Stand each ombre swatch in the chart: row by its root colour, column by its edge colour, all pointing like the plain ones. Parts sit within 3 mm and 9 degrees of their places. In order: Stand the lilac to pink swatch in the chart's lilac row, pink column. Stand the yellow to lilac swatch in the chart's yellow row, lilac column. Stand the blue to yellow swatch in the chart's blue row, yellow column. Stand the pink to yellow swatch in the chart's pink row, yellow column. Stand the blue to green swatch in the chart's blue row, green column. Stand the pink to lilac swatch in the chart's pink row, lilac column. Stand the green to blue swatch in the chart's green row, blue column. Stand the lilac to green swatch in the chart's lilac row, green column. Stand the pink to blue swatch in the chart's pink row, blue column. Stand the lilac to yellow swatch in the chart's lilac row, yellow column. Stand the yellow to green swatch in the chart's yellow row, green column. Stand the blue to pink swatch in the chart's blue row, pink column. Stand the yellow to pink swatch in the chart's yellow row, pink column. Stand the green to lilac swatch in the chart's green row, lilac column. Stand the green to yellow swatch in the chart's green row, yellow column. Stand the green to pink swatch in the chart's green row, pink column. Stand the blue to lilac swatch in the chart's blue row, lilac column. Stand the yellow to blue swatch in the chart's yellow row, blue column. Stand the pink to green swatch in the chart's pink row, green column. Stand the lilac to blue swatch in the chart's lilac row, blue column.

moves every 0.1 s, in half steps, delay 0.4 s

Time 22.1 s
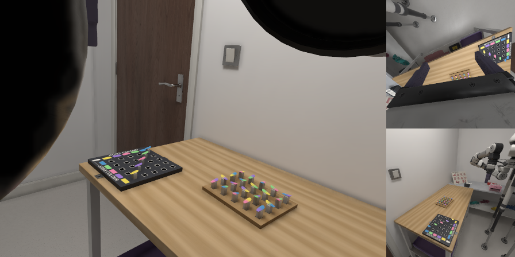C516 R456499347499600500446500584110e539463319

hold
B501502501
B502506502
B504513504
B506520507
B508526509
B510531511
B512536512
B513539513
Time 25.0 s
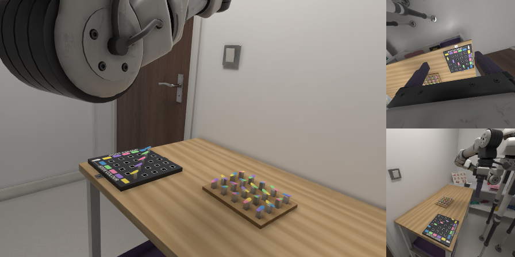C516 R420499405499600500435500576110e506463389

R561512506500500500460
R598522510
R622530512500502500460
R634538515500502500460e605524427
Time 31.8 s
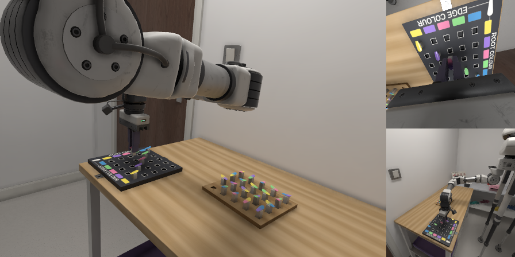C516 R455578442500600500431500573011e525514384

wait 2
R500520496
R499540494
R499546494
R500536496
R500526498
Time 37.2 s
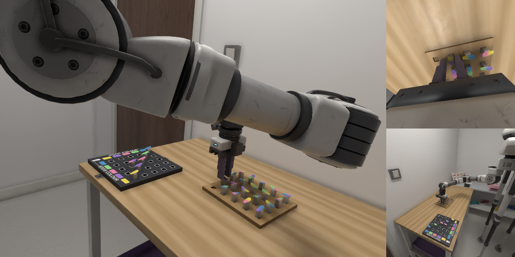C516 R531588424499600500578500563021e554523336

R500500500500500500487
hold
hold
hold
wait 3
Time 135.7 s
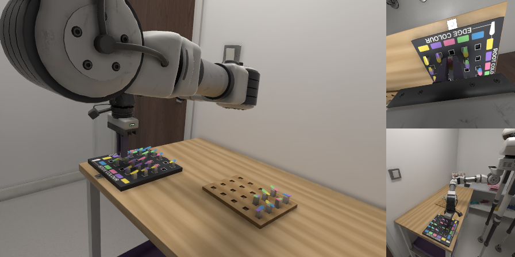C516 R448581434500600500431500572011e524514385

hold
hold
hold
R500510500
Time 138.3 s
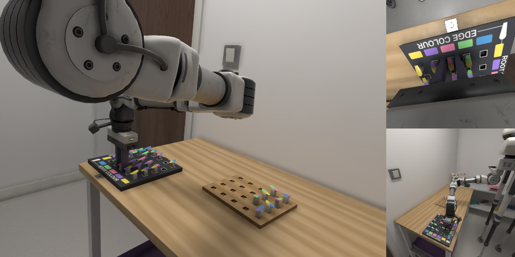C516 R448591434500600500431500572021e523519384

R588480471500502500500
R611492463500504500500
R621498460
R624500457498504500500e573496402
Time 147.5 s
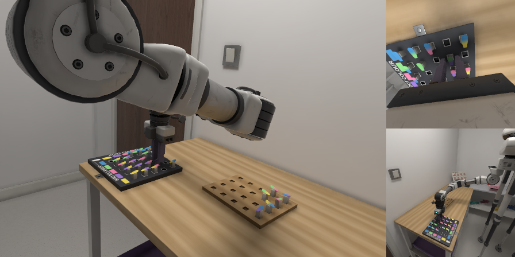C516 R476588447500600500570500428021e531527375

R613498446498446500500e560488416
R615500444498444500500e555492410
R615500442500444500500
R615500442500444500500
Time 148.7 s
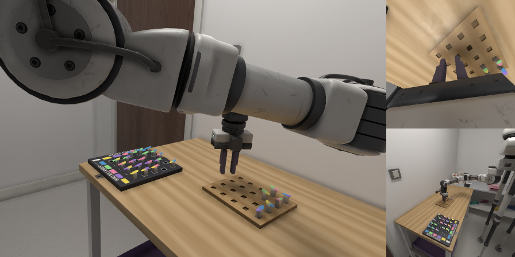C516 R535581418500600500597500523021e557516332

R540508482500474500500
R517512492
R506512497
hold
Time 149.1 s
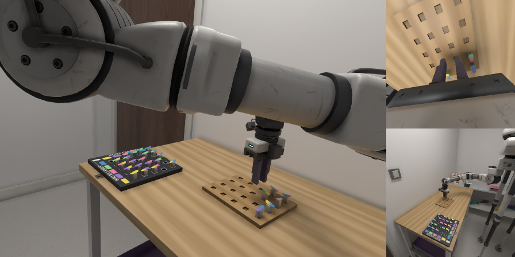C516 R555581408499600500583500556021e559513319

hold
hold
hold
hold
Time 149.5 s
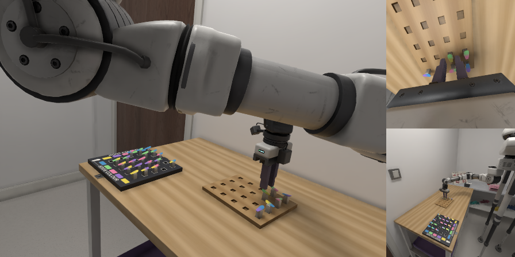C516 R559583406499600500578500562021e559513316

R500520498
R500540498
R500544498
R500530500
R498514500
hold
R500500500
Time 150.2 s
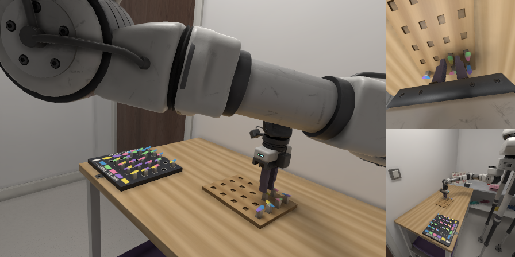C516 R559587406500600500579500562021e559515316

R500500500500500500487
hold
R500500500
hold
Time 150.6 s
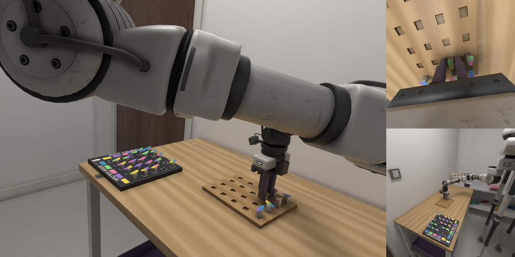C516 R559591406499600500579500562021e558517316

hold
hold
R500486500
R500468500
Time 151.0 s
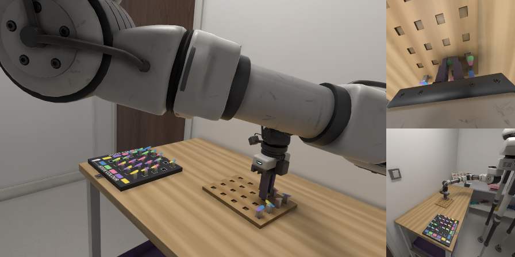C516 R559591406499600500579500562011e558517316

R494452503500506498500e504482498
R483448508500516500500e502484504
R458454518500530500500e502486516
R433464531500542500500e499492534
R408480541500552500500e495506553
R394492547500556500500
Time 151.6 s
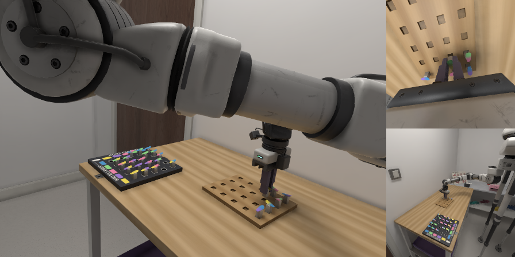C516 R559586406500600500579500561011e559515316

R388498549500556500500
R388500549500556500500
R389500551500558502500
R387500552502558502500
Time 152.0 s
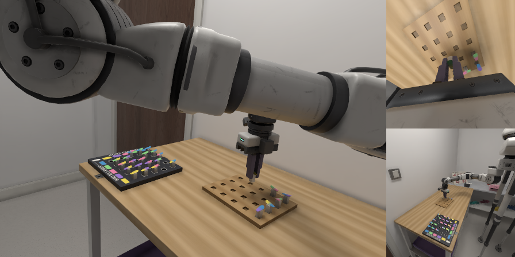C516 R546578412500600500593500537011e559513322

R388500549502558500500
R388500549500558500500
R388500549500558500500e455522587
R390500549502556500500
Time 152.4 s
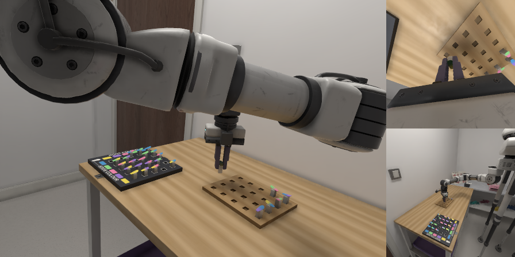C516 R524578422500600500600500499011e556516337

R400504544502554500500
R415508539502548500500
R442518526500538502500
R467528515500524502500
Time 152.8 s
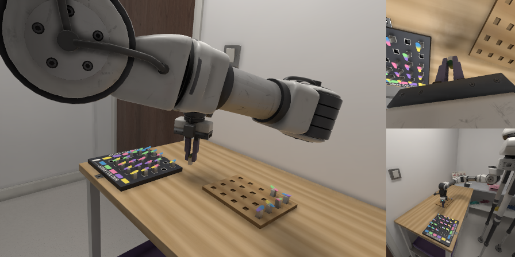C516 R501578432500600500591500460011e548519354

R489534507500512500500
R496532502
R500520498
R500508498
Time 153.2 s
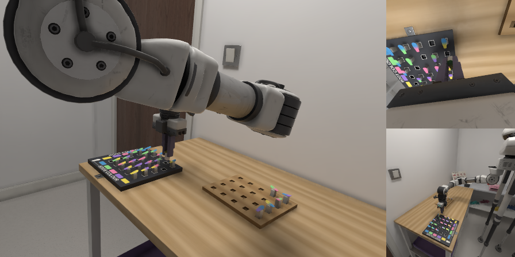C516 R484580439500600500573500432011e539523367

hold
hold
hold
R500508502
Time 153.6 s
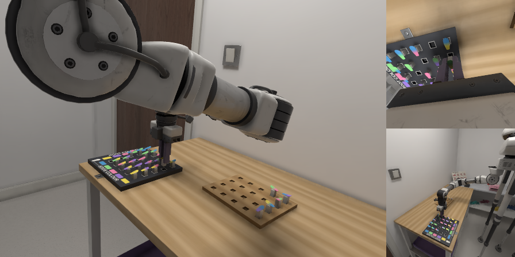C516 R482586440500600500570500428011e537526368

R500518504
R500522502
R500518500
R502516500
R500518500
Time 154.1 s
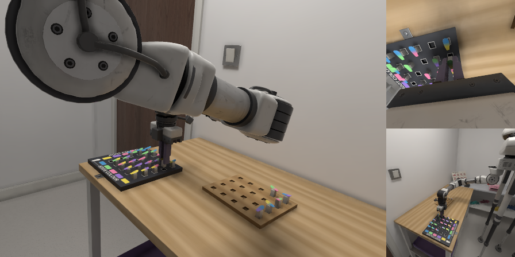C516 R482587440500600500570500428011e537526368

hold
R500504500
hold
hold
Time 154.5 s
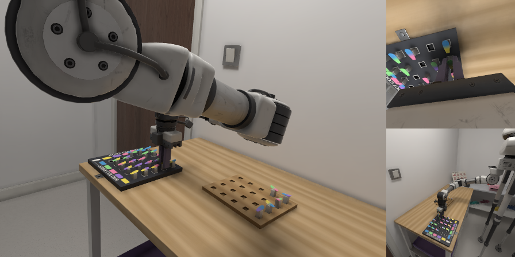C516 R482590440500600500570500428011e537527368

R500502500500500500510
hold
hold
hold
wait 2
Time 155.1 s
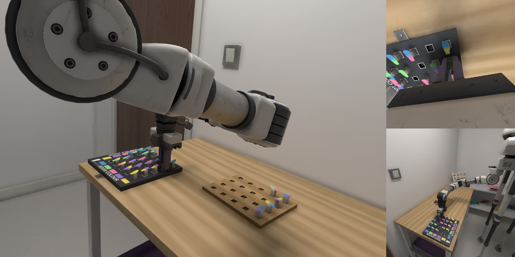C516 R482591440500600500570500428011e536528368

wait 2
R500480500
R502460500
R514452497500492500500
R529460491500482500500
R558470480500468500500
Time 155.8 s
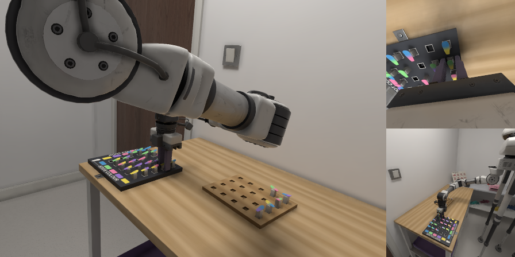C516 R482591440500600500570500428021e536528368

R588480471500456500500e546482441
R607490465500448500500e549486429
R613498462498446500500e546486423
R615500462498444500500e541484426
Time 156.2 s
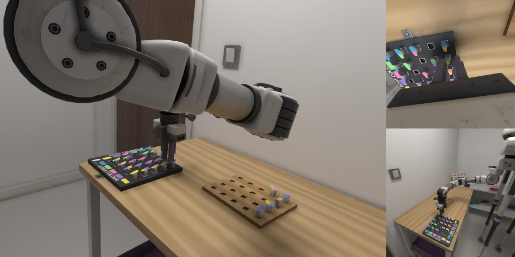C516 R486583439500600500575500434021e539524367

R617500462498444500500
R617500462500444500500
R617500462500444500500
R615500462500442500500
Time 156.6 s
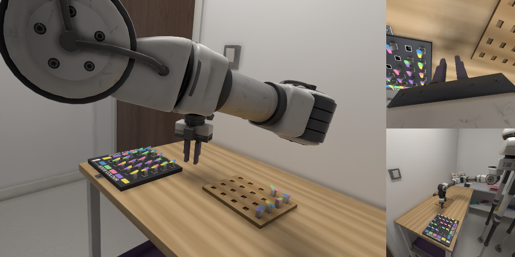C516 R507581432500600500594500465021e548520353

R615500462500442500500
R615500462500444498500
R615500462498444498500
R609500463498446500500e506494463
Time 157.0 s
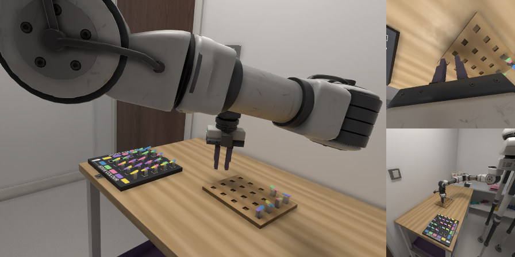C516 R531581425500600500600500503021e555517339

R599502468500450500500
R572506477500462500500
R543510486500474498500
R518512494
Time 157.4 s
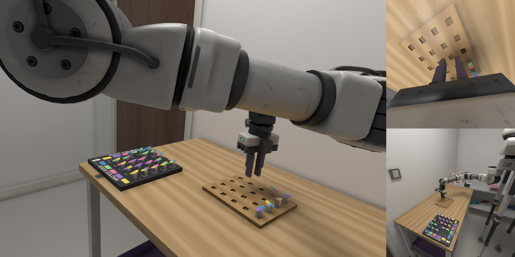C516 R554581417500600500591500542021e558513328

R506512497
R500506502500500500500
hold
hold
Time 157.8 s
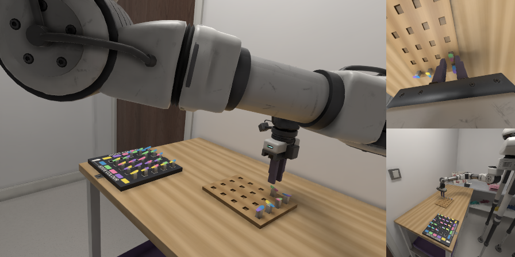C516 R567582413500600500578500562021e559513323

hold
hold
R498520500
R498540500
R498544500
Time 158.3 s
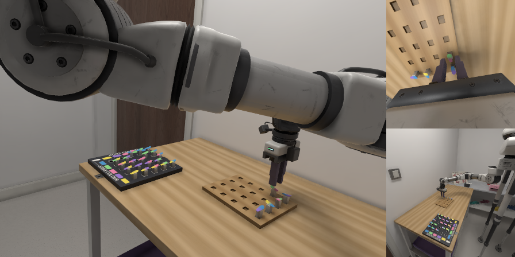C516 R567583413500600500578500562021e558513323

R498530498
R500514500
hold
hold
R500500500500500500487
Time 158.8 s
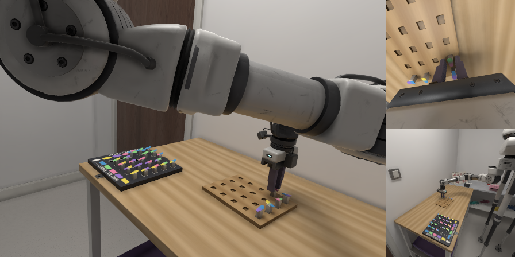C516 R567589413500600500578500562021e558516324

hold
hold
hold
hold
hold
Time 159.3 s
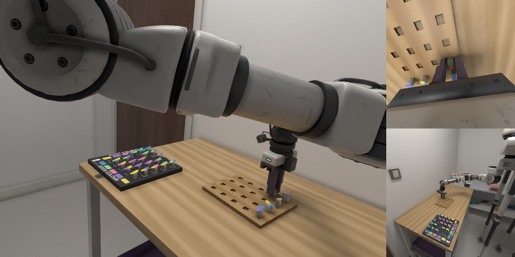C516 R567591413500600500578500562021e558517324

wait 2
R500486500
R498468500
R492452503500506500500
R483448508500516500500
R458454518500528500500
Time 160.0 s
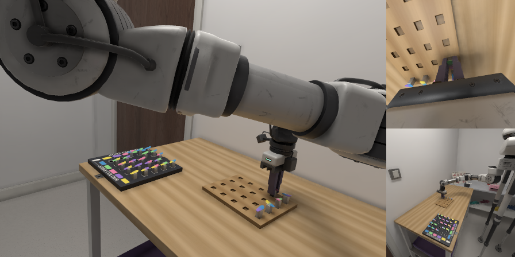C516 R567591413500600500578500562011e558517324

R431466529500536500500
R400480540500544500500
R382492550500548500500
R373498555500550500500e484518564
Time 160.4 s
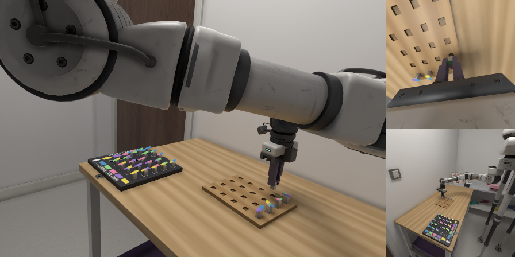C516 R565583413500600500581500558011e558513324

R373500555500550502500
R373500553500552502500
R373500553500552500500
R371502553502550500500
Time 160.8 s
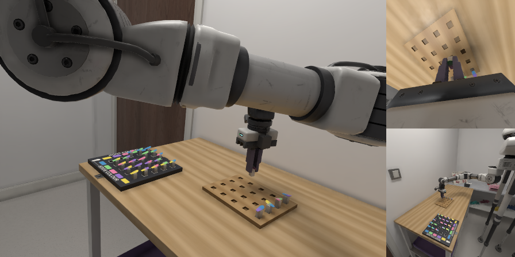C516 R547578421500600500594500533011e558512331

R373500555502550500500
R373500555502550500500
R373500555500552500500
R373500553500552500500
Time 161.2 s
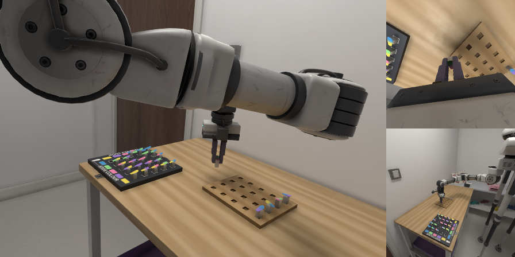C516 R522578432500600499600500498011e552515347

R377500553502550502500
R390502545502548502500e431518569
R411506537502544500500
R442518524500532500500
